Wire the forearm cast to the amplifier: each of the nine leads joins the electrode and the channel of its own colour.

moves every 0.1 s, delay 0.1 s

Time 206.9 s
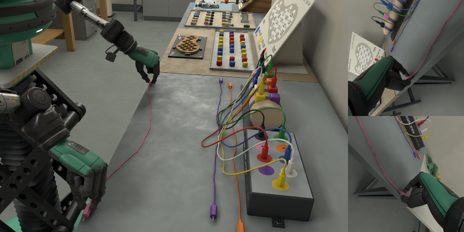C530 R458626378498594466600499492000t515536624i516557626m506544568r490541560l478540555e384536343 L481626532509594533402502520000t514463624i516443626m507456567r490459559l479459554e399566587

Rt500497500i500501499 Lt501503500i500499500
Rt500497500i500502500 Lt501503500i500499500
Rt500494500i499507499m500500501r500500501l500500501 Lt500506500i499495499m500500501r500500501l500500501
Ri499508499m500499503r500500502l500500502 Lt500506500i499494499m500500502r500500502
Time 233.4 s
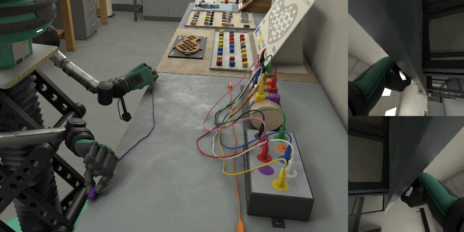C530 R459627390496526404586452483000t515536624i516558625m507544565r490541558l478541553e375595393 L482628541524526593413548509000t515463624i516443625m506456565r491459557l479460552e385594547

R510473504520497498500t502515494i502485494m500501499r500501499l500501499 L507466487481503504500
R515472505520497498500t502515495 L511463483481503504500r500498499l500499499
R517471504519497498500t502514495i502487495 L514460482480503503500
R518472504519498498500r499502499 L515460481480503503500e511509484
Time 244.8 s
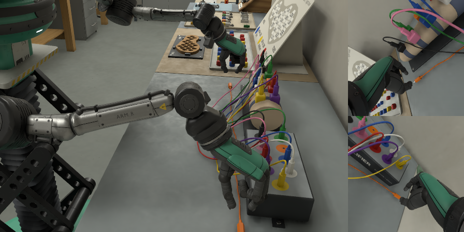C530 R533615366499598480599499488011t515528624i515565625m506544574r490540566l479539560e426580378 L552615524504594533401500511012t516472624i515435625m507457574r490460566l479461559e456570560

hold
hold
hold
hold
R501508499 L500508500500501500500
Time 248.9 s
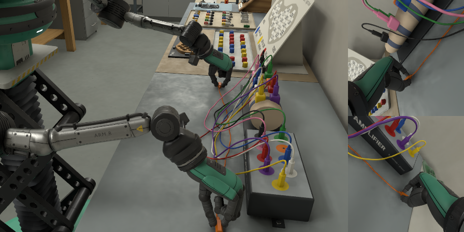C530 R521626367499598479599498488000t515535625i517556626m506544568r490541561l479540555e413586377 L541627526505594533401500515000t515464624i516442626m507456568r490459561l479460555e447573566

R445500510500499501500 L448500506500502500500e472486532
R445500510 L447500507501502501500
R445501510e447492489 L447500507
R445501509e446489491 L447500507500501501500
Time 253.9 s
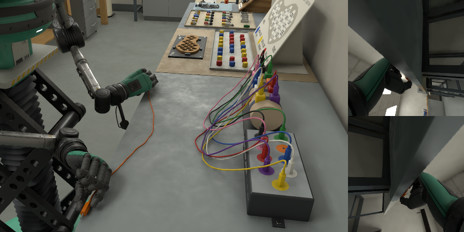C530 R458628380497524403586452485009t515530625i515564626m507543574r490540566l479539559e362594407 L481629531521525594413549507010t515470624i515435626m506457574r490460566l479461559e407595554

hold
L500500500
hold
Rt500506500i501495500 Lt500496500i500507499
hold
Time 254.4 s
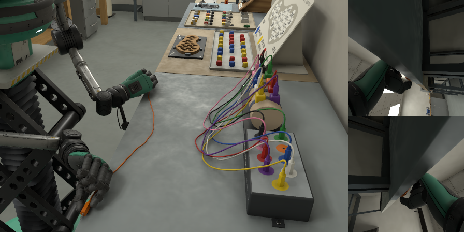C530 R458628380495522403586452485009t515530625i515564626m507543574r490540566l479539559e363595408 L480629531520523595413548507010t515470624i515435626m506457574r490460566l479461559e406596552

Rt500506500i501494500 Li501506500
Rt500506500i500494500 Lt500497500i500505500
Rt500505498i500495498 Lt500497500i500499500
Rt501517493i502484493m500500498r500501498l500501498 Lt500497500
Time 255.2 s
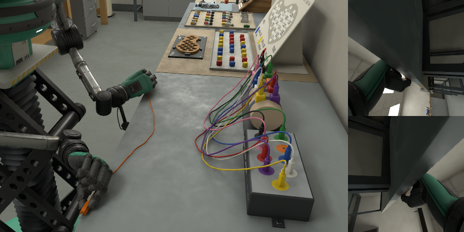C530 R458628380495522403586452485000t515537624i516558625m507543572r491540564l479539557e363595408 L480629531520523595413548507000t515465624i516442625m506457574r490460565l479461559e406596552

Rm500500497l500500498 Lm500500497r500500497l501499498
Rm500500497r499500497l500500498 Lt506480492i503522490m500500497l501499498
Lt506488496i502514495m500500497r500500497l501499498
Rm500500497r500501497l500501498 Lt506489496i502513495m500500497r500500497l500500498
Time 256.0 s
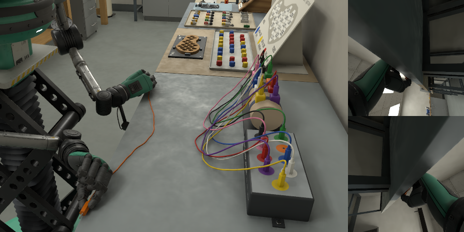C530 R458628380496523403586452485000t515537624i516557625m507544565r491541557l479540552e363595408 L480629531520523595413548507000t516465624i516443625m506456566r491460558l479460553e406596552

R504475507520497498500i506472485m500501498r500502499l500501499e486493499 L501472492481504503500e472497501
R508473510520497498500e494496492 L505466489480503503500m500499498r500499499l500499499
R514472512520497498500e501500495 L510462485480503503500t502486495i502514494r500499499
R519472513520497498500e507503501 L514461483480504504500
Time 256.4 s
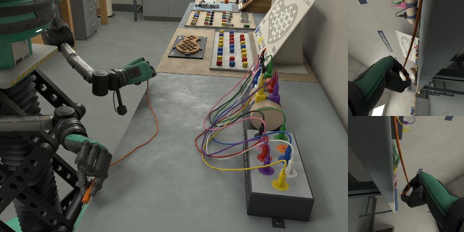C530 R459620382499545411586455476000t515537624i516557625m507545563r490542556l478542551e358592407 L481620528522546586411545498001t516465624i516444625m506456563r490459557l478459551e398595553

R520471513520497498500e513506499 L515460481480504504500t502487496i502512496r500498499
R520471514520497498500e519508498 L515461481480503503500
R521473514520497498500e524510499 L516462481481503503500
R524475514521498498500e532510496 L519465481480504503500
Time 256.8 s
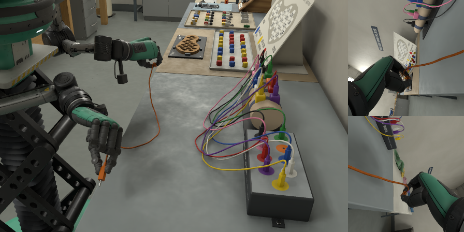C530 R467610388504568427586460468000t515537624i516557625m507545563r490543556l478542551e362595406 L487605520522569569408539491001t516465624i516443625m506455563r490457556l478458551e400597549

R528477514521498498500e541510490 L523468480480504503500
R532478515520497498500e546509493 L527471479480503503500e532506470
R536480517520497498500e551508495 L531475478480503504500e538503468
R540482519521497498500e556504495 L534478478480503504500
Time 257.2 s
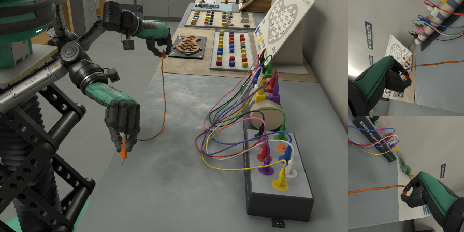C530 R476602394508584446586467461000t515537624i516557625m507545563r490543556l478542551e378599404 L494594513521584550406532486001t516465624i516443626m506455563r490457556l478458551e410600538

R545483520521497498500e559498489 L538481477480504504500t502486495i503515494e541495472
R548486520521497498500e558494491 L541484476480504503500t502483494i503518492e547489487
R550487520520497498500e555489490 L544486476479503503500t503480493i504521491e550484500
R550489521521497498500e550486490 L545488477479503503500t503477491i504523490e548481507
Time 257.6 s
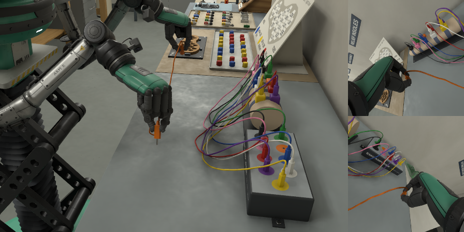C530 R495595404512596475587478457000t515537624i516557625m507545563r490543556l478542551e400598401 L510585501517596520404521483001t516465624i516444625m506455563r490457556l478458551e427598527

R550489520521497498500e545484490 L544489478479503503500t503474489i505525488e544479510
R548491518521498498500e539484494 L542490479480503503500t504472487i506528485e538479512
R544494516518498498500e533484494 L538494482483502503500e531480512
R540497514515498497500e526485497 L535497486485502502500e523483507
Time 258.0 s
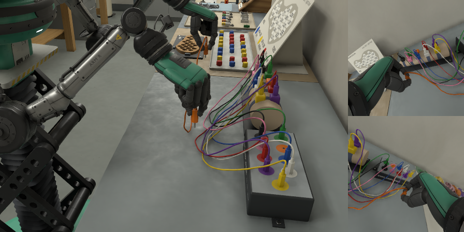C530 R515591413514599503589489455000t515537624i516557625m507545563r490543556l478542551e420592397 L528581490512599492402511482000t515464624i516444625m506455563r490457556l478458551e445590530

R533500511512499498500e519488496 L528500490488501501500e515488506
R525502508509499498500e514490494 L521501493491501501500e511491507
R514502504505500499500e507494494 L512502497495500500500e506494507
R505501501502500499500
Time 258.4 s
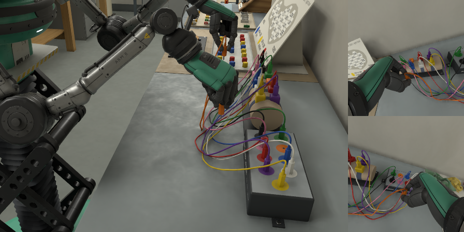C530 R529590419516597520590495456000t515537624i516557625m507545563r490543556l478542551e429587396 L539580485509597476402505483000t515464623i516444625m506455563r490457556l478458551e453584532

Lt503479492i504522490
R499500499 L499501501500500500500t502488496i503514495m500499499l500500499
L499500500i502513495
hold
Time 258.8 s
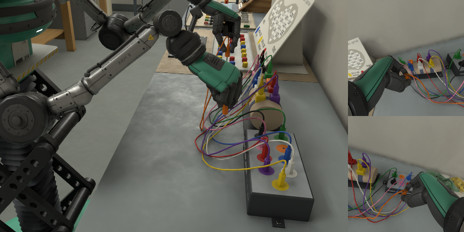C530 R530590419516596522590495456000t515537624i516557625m507545563r490543556l478542551e429586395 L541581485509596474402505483000t515465624i517444625m506455563r490457556l478458551e454583533

L500500500
R500501500
hold
hold
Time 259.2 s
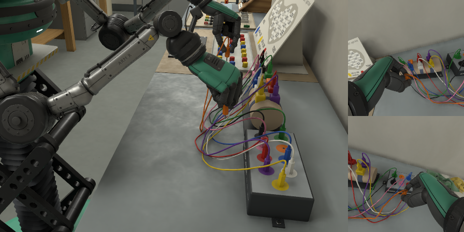C530 R531590419516596522590495456000t515537624i516557625m507545563r490543556l478542551e429586395 L541581485509596474402504483001t515465624i516443625m506454562r490457556l478458550e454583533

hold
R508497495 L508497500
R516494490 L517494500
R526490484500500501500 L527490500499500500500
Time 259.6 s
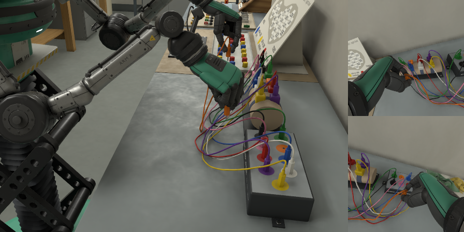C530 R531590419516596522590495456000t515537624i516557625m507545563r490543556l478542551e430586395 L541581485509596474402504483001t515465624i516443625m506454562r490457556l478458550e454583533

R531490482 L532489500
R535489482500501501500 L536489500499501500500t502486495i503515494m500501501l500500501e522477494
R535490486e526474497 L537490500t502483494i503518493e524472500
R534492492500500500500e525472495 L536492501t503480492i504520491e522472500
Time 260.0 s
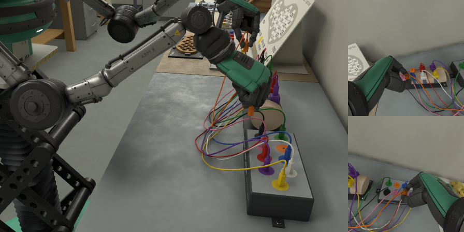C530 R545586411515596522589497455000t515537624i516557625m507545563r490543556l478542551e439579395 L555576484508596473401503484001t515465624i516444625m506455562r490457556l478458550e462576530

R533495496500500500500e523473499 L534494501t503477491i504523489e518474496
R532498502e521473503 L533497500t503474489i505526487e516474496
R530500505e519475506 L531500500t504472487i506528485e515475497
R522507504e512484506 L523508501e509485497
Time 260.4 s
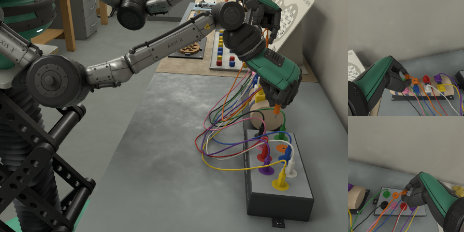C530 R558585410514596522590497456000t515537624i516557625m507545563r490543556l478542551e449567395 L569575485508596473401503484000t515465624i517444625m506455563r490457556l478458551e470564529

R513515503 L513515500e502496497
R505520502 L505520499
R501521501 L501521500t503479492i504521491
R499523500 L499523501499499500500t502487496i503513495m500499499r500500499l501500499
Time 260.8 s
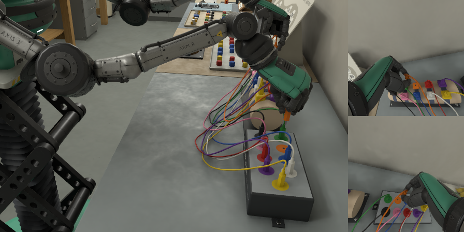C530 R563591411514596522590497456000t515537624i516557625m507545563r490543556l478542551e452563397 L575581485508596473401504484000t515464623i516444625m506455563r490457556l478458551e472560528

R499522500 L500522501t502488496i502513495
R500522500 L500522501l501500500
R500518498 L500519500
R501512494 L500513500
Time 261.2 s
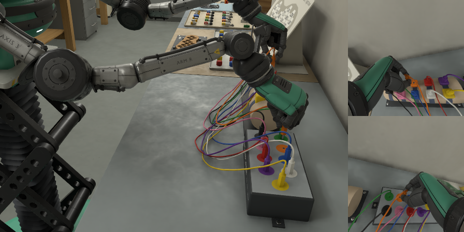C530 R563599411514596522590497456000t515537624i516557625m507545563r490543556l478542551e451566398 L575590485508596472401504483001t515465624i516444625m506454562r490457555l478458550e470564528

R502506491
R502501493
hold
hold
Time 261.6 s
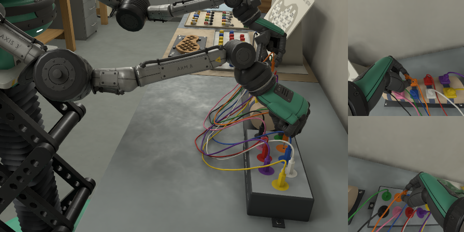C530 R564602409514596522589497455000t515537624i516557625m507545563r490543556l478542551e451566398 L575592485508596472401504483001t515465624i516444625m506454562r490457555l478458550e470565528

L499500500
hold
hold
L500499500
hold
R499499500
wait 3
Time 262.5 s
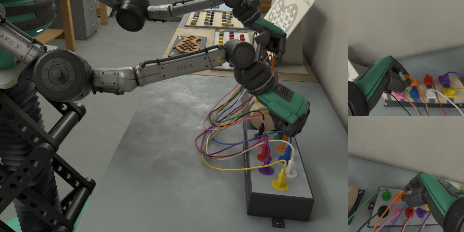C530 R564602409515596522589497456000t515537624i516557625m507545563r490543556l478542551e450566398 L574592485508596472401504483001t515465624i516444625m506454562r490457555l478458550e470565528

R502503504 L500502497
R503506507 L501505494501500500500
R503508507 L501507494
R501508502 L501507497
R500507500500500499500t506529487r499501500 L500508499
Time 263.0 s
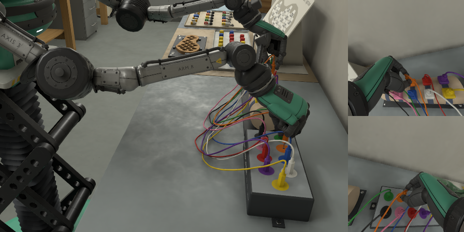C530 R565604411514596522590497456000t515537624i516557625m507545563r490543556l478542551e451566399 L575594484508596473401504484001t515465624i516444625m506454562r490457555l478458550e470565526

R499507500t504530486i506471486 L499507500
R499506500 L499505500
L500504501t501484495i503517493m500501501
Lt502481493i504520491
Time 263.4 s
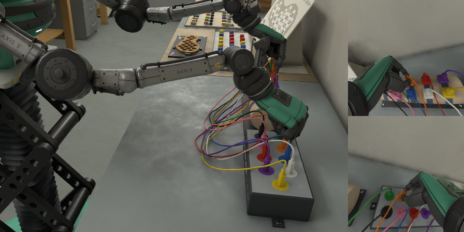C530 R565605411516596522589495456000t515537624i516557625m507545562r490543556l478542551e451566400 L575596483509596473401504484001t516465624i516444625m506454562r490457555l478458550e469566526

Lt502478492i504523490
R500505499 Lt503475490i505525488
Lt503472488i506528486
R500505499501500501500 Lt503471487i505529485
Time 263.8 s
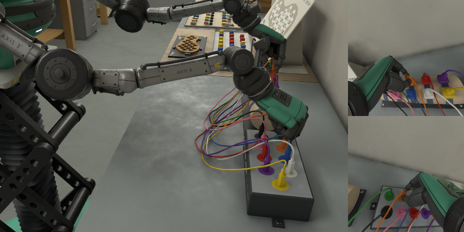C530 R565606411516596522589495456000t515537624i516557625m507545562r490543556l478542551e451566400 L575596483509596473401504484000t515465624i517444625m506455563r490457555l478458550e469566526

hold
hold
R499509499t505537481i507465480 L500508500t505465482i508535479
R499514499t505538479i508463478 L500513501t505463481i508537478
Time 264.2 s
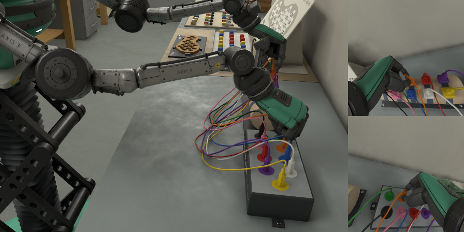C530 R565606411516596523590496456000t515537624i516557625m507545562r490543556l478542551e451566400 L575596483509596473401504484000t515465624i516444625m506455563r490457555l478458550e469566526

R499517499 L500516501i508537477
R499518498t506538479 L500516502t505463480
R499521498 L500518502i508538477
R499522497 L501519502
